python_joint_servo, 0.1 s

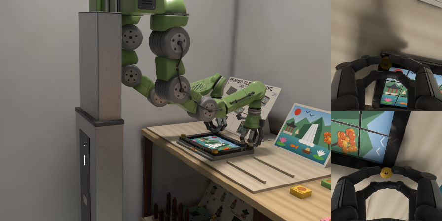R joints -7 7 39 58 132 132 121, 552 -138 46, 0 0 -100, 95 31 0, 19, tips 18 -18 131, 18 17 130, -18 5 130, -18 -5 129. L joints -10 2 40 65 129 134 -117, 532 122 47, 2 1 -100, 22 -98 0, 11, tips 20 10 131, 18 -17 128, -18 -5 130, -18 5 130. Torso joints 707. Base. Camera -560 -1414 581, 45 86 -22, 89 -46 3
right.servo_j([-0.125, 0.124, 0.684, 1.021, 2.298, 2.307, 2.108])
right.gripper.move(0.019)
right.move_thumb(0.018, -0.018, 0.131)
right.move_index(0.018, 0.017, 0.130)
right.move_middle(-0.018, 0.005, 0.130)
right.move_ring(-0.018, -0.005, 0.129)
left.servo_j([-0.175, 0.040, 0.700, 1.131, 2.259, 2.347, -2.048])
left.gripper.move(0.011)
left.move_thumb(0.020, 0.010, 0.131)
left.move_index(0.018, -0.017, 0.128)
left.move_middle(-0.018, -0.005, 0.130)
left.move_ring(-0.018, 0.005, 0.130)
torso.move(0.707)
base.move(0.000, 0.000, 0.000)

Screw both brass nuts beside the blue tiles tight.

right.servo_j([-0.123, 0.123, 0.684, 1.023, 2.299, 2.303, 2.110])
right.gripper.move(0.004)
right.move_thumb(0.018, -0.008, 0.126)
right.move_index(0.014, 0.004, 0.124)
right.move_middle(-0.018, -0.006, 0.123)
right.move_ring(-0.018, 0.006, 0.123)
left.servo_j([-0.163, -0.004, 0.755, 1.109, 2.270, 2.346, -2.327])
left.gripper.move(0.000)
left.move_thumb(0.019, -0.008, 0.118)
left.move_index(0.018, -0.001, 0.118)
left.move_middle(-0.018, 0.021, 0.110)
left.move_ring(-0.018, -0.020, 0.111)
